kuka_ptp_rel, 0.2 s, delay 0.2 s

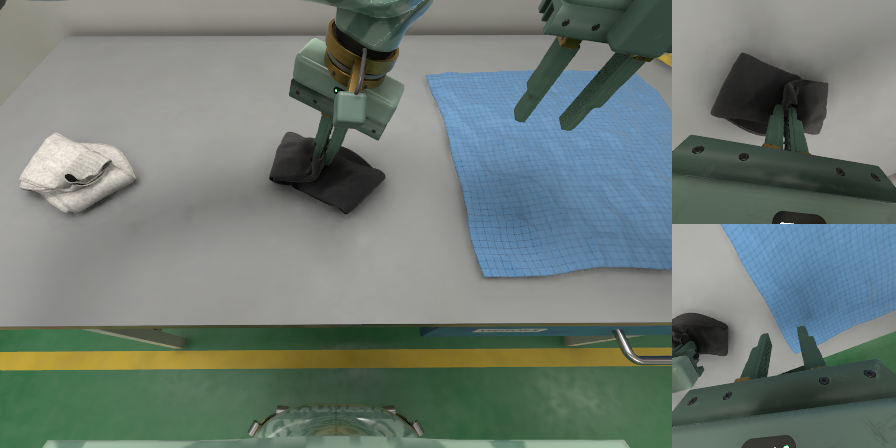R joints 135 51 -87 115 -112 127 36, 495 -218 288, 0 2 -100, -26 -97 -2, 36. L joints 131 4 -101 88 147 -119 101, 530 15 195, 0 28 -96, 35 90 26, 4. Torso joints 100. Base. Head 0 60. Camera 255 0 473, 50 0 -87, 0 -100 0

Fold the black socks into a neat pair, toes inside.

L: PTP_REL {A1 -0.40, A2 -0.47, A3 -0.14, A4 -0.10, A5 -0.49, A6 0.42, A7 0.14}
L: GRIP(0.0)
